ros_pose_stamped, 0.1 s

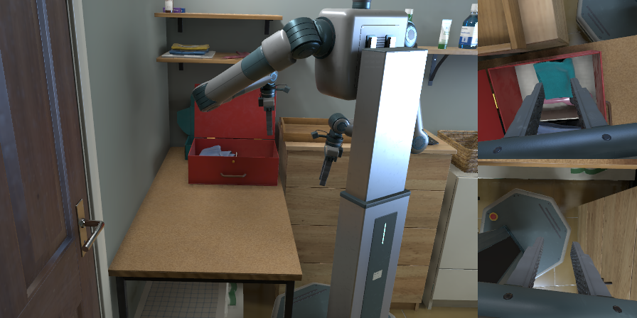R 171 -13 869, 14 8 -99, 76 -64 6, 44. L 468 63 1022, 5 -14 -99, -84 53 -12, 43. Base. Camera -1041 1154 1548, 80 -49 -34, -52 -86 2
right_pose: {position: {x: 0.1711, y: -0.0135, z: 0.8688}, orientation: {x: -0.903, y: -0.422, z: -0.083, w: 0.008}}
right_gripper: {position: 0.0442}
left_pose: {position: {x: 0.4676, y: 0.0628, z: 1.0219}, orientation: {x: 0.480, y: -0.874, z: 0.073, w: 0.011}}
left_gripper: {position: 0.0431}
base: {forward: 0.0000, left: 0.0000, turn_left: 0.000}

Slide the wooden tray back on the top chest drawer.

right_pose: {position: {x: 0.1713, y: -0.0139, z: 0.8688}, orientation: {x: -0.903, y: -0.422, z: -0.083, w: 0.008}}
left_pose: {position: {x: 0.4467, y: 0.0270, z: 1.0420}, orientation: {x: 0.479, y: -0.870, z: 0.108, w: 0.043}}
base: {forward: 0.0000, left: -0.0001, turn_left: -0.001}
